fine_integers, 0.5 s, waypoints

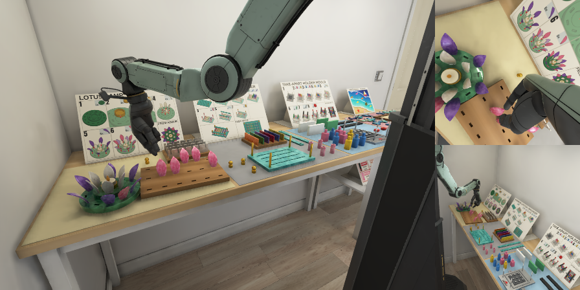R 578 -138 104, -62 25 -74, 56 -51 -65, 3, tips 20 40 148, 21 72 150, 8 52 89, -14 49 80. Base. Camera 209 425 357, 24 -90 -36, -97 -25 -2
57762,-13833,10402,-22567,-11154,6456,334,1983,4003,14827,2142,7245,15001,805,5249,8912,-1352,4864,8002,0,0,0

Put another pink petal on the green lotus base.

57208,-15119,8056,-23765,-5771,4439,304,1905,4044,14832,2137,7245,14998,803,5251,8924,-1357,4903,7946,11,0,0
